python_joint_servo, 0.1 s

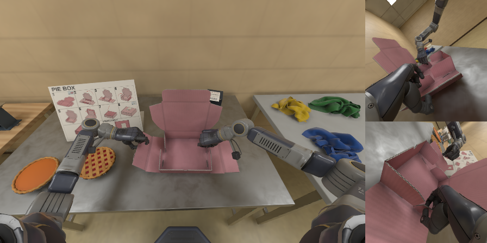R joints 51 69 -97 88 92 -48 -65, 509 -118 33, 31 0 -95, 2 100 1, 0, tips 18 35 105, 20 50 106, 7 45 63, -10 43 56, -22 41 51. L joints 51 47 -56 62 106 -96 -90, 482 193 68, 0 -52 -85, 1 85 -52, 29, tips 15 -17 107, 16 -78 107, 6 -44 75, -10 -40 66, -21 -39 59. Torso joints 548. Base. Head 0 45. Camera 111 1 612, 71 0 -71, 0 -100 0
right.servo_j([0.887, 1.199, -1.687, 1.544, 1.609, -0.836, -1.132])
right.gripper.move(0.000)
right.move_thumb(0.018, 0.035, 0.105)
right.move_index(0.020, 0.050, 0.106)
right.move_middle(0.007, 0.045, 0.063)
right.move_ring(-0.010, 0.043, 0.056)
right.move_little(-0.022, 0.041, 0.051)
left.servo_j([0.895, 0.824, -0.972, 1.081, 1.849, -1.668, -1.563])
left.gripper.move(0.029)
left.move_thumb(0.015, -0.017, 0.107)
left.move_index(0.016, -0.078, 0.107)
left.move_middle(0.006, -0.044, 0.075)
left.move_ring(-0.010, -0.040, 0.066)
left.move_little(-0.021, -0.039, 0.059)
torso.move(0.548)
base.move(0.000, 0.000, 0.000)
head.move(0.000, 0.785)

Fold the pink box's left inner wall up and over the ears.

right.servo_j([0.878, 1.182, -1.695, 1.515, 1.612, -0.834, -1.156])
right.move_thumb(0.020, 0.055, 0.094)
right.move_index(0.023, 0.033, 0.093)
right.move_middle(0.007, 0.045, 0.062)
right.move_little(-0.021, 0.041, 0.051)
left.servo_j([0.912, 0.855, -1.020, 1.056, 1.806, -1.656, -1.592])
left.move_thumb(0.016, -0.016, 0.107)
left.move_index(0.015, -0.078, 0.107)
left.move_ring(-0.010, -0.041, 0.066)
left.move_little(-0.022, -0.039, 0.060)
